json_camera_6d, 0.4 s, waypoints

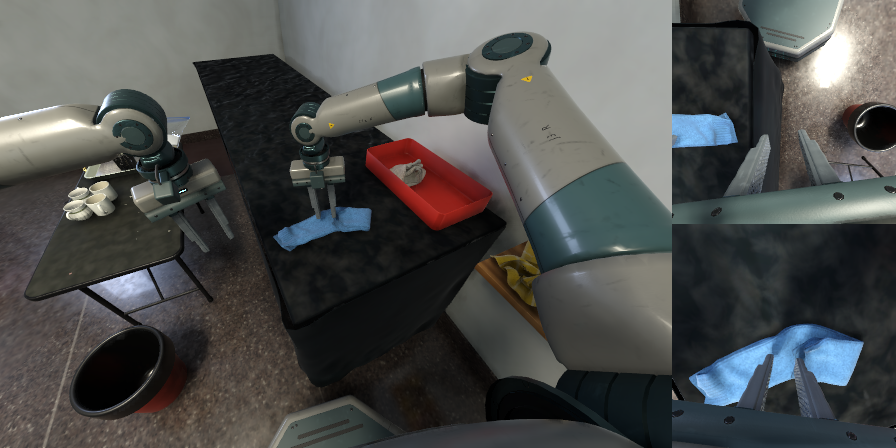R -29 -32 696, 10 69 72, 99 -7 -7, 33. L -261 32 527, 6 66 75, -79 49 -37, 45. Base. Head -14 46. Camera 523, 0 -69 -72
{"right": {"position": [-0.029, -0.032, 0.696], "rotation": [-0.004, -0.721, 0.693, 0.995, -0.074, -0.071], "gripper": 0.033}, "left": {"position": [-0.261, 0.032, 0.527], "rotation": [0.608, 0.575, -0.548, -0.792, 0.488, -0.367], "gripper": 0.045}, "base": [0.000, 0.000, 0.000], "head": [-0.251, 0.799]}

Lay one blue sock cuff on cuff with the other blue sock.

{"right": {"position": [-0.026, -0.080, 0.651], "rotation": [-0.014, -0.721, 0.693, 0.996, -0.074, -0.057], "gripper": 0.037}, "left": {"position": [-0.261, 0.032, 0.526], "rotation": [0.607, 0.576, -0.547, -0.792, 0.487, -0.367], "gripper": 0.045}, "base": [0.000, 0.000, 0.000], "head": [-0.250, 0.799]}
